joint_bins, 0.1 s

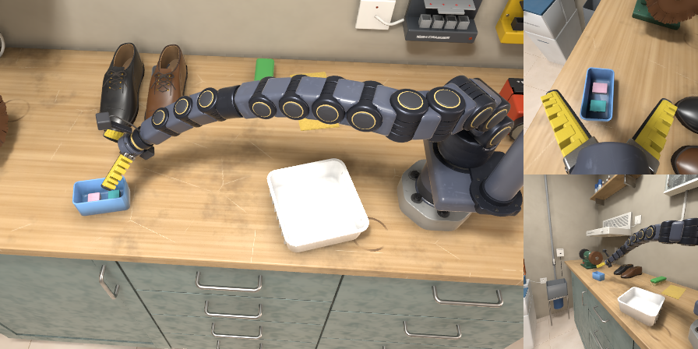R joints -33 29 25 7 64 8 100, 708 28 123, 81 18 -56, 22 -97 1, 88. Camera 349 567 889, 4 -57 -82, -100 -7 0

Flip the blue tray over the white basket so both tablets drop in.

137 132 119 125 131 127 137 255
